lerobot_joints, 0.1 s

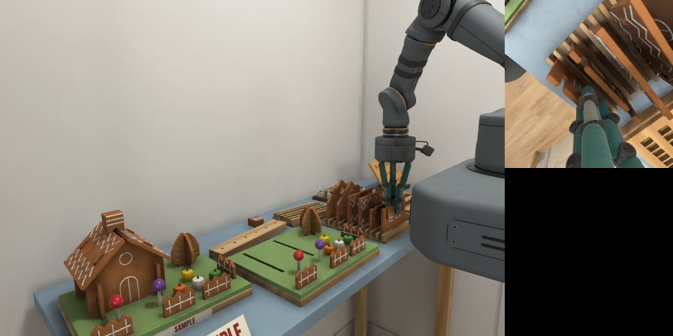R joints 90 -64 45 107 -8 33 -123, 391 -317 77, -1 0 -100, 100 -2 -1, 13. Torso joints 854. Base. Camera -9 572 381, 72 -66 -19, -68 -73 -4
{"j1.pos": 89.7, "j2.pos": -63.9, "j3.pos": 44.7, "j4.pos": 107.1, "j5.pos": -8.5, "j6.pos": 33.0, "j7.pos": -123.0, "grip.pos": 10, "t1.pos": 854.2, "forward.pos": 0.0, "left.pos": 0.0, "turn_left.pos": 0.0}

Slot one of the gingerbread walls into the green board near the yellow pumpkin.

{"j1.pos": 88.2, "j2.pos": -62.4, "j3.pos": 38.3, "j4.pos": 107.6, "j5.pos": -10.4, "j6.pos": 40.0, "j7.pos": -124.9, "grip.pos": 6, "t1.pos": 854.3, "forward.pos": 0.1, "left.pos": 0.0, "turn_left.pos": 0.0}
